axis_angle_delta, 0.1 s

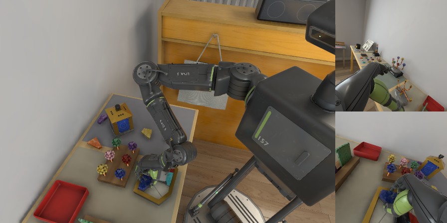R 409 -222 36, 27 13 -95, 48 -88 1, 21, tips 16 22 124, 15 71 126, 7 45 63, -10 43 56, -22 42 51. L 462 136 345, 49 -68 -55, -87 -44 -24, 96, tips 15 12 123, 21 -106 124, 4 -106 125, -13 -107 122, -28 -104 102. Base. Camera 529 94 755, -38 -58 -72, -85 52 3

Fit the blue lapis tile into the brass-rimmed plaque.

right position: 0.0 0.0 0.3; gripper: 2.7; thumb: -0.1 -0.5 0.0; index: 0.0 0.6 0.0; middle: 0.0 0.0 0.2; ring: -0.1 0.0 0.0; little: 0.0 0.0 0.0
base: 0.0 0.0 0.0
